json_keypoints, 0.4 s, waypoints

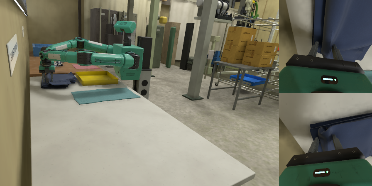R 743 -121 57, 0 5 -100, -100 -10 0, 47. L 730 72 55, 0 -5 -100, -100 -8 1, 48. Base. Camera 579 1698 513, -36 -88 -32, -93 35 9
{"right": {"points": [744.0, -127.8, 176.7, 777.0, -118.1, 56.9, 709.8, -124.7, 56.8]}, "left": {"points": [730.4, 77.9, 174.7, 696.1, 69.7, 55.0, 763.6, 74.8, 54.5]}, "base": [0.0, 0.0, 0.000]}

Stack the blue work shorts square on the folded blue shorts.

{"right": {"points": [749.5, -126.1, 175.4, 789.8, -116.2, 55.8, 709.8, -123.9, 55.2]}, "left": {"points": [735.6, 79.6, 173.4, 696.3, 70.6, 53.5, 775.7, 76.6, 53.5]}}
